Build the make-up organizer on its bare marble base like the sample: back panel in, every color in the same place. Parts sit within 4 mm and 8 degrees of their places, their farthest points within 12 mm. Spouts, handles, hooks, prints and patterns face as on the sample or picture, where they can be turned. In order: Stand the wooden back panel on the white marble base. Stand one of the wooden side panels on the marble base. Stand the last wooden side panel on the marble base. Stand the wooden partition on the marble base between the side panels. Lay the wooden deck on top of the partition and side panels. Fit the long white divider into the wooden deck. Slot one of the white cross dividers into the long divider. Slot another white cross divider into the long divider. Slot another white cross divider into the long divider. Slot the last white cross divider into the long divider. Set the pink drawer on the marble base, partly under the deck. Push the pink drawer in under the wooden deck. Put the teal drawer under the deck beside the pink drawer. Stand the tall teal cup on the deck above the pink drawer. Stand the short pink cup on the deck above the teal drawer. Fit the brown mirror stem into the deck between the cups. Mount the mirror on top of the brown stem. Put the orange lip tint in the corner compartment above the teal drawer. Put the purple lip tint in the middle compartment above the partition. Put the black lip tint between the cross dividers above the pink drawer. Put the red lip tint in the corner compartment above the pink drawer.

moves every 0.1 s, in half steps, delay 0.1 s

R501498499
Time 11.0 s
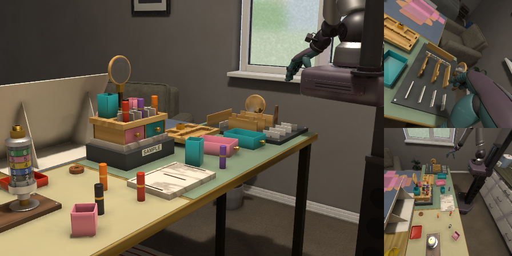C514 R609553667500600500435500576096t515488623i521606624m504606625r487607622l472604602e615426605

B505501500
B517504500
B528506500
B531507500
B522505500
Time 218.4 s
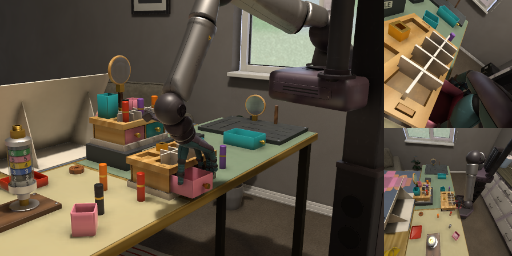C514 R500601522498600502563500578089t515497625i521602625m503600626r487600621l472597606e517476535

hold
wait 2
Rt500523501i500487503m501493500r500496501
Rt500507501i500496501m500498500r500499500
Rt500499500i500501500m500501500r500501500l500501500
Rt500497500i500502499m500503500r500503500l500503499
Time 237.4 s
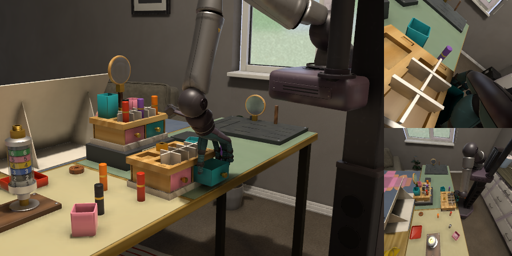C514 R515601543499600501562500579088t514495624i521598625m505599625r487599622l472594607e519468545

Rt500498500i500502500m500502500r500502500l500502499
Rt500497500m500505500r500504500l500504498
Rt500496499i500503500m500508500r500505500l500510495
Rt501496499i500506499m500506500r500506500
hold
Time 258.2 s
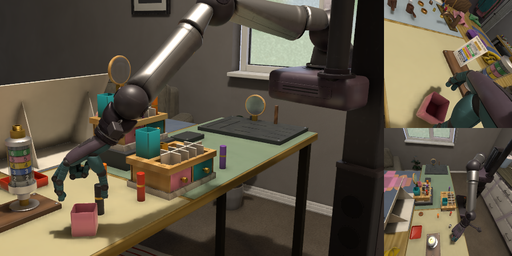C514 R438594470500600500400500491079t515500625i524593626m506594625r490540566l478539560e516488527

hold
hold
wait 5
R504518501501498501500t500504500i500496500m500495500
R504540501
R504552501503498500500t500504500i500496500m500495500
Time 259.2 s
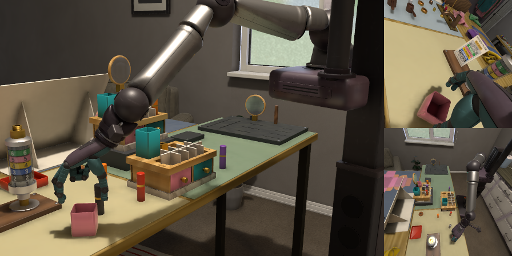C514 R439596471500600500400500491075t515501625i524591626m506591625r490540566l478539560e515491526

R503546500t500504500i500496500m500495500
R503528500t500504500i500496500m500495500
R503514500t500504500i500496500m500495500
Rt500504500i500495500m500495500
Rt500504500i500495500m500495500
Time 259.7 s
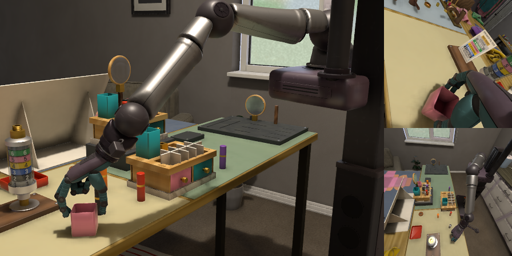C514 R439603470500600501400500490063t515507625i524586625m506584625r490540566l478539560e515496525

Rt500504500i500495500m500495500
Rt500504500i500495500m500495500
Rt500504500i500495500m500495500
Rt500499500i500495500m500499500
Ri500498500
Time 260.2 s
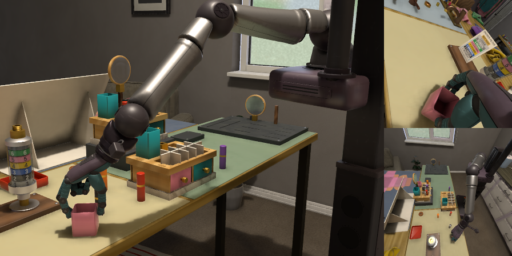C514 R439604470500600501400500490051t515511625i524578626m506577626r490540566l478539560e515496525

Rt500506500m500497499
Rt501513499i500497499m500494498r500500497l501500497
R503496500t501517498i500494499m500493498
R503490500m500493498r500500497
R503480500t500515498i499492499m500491498r500500497l501500497
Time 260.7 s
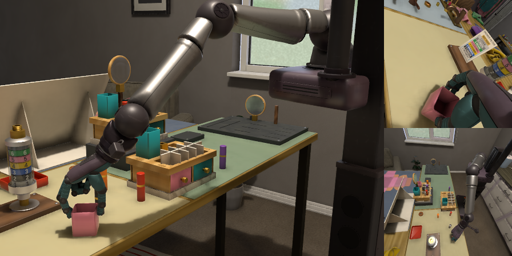C514 R439604470500600501400500490049t515513624i524577625m506577625r490540563l479539557e515496525

R501468501
R503464503r500500497
R501470501t501515498r500500497l500500498
hold
hold
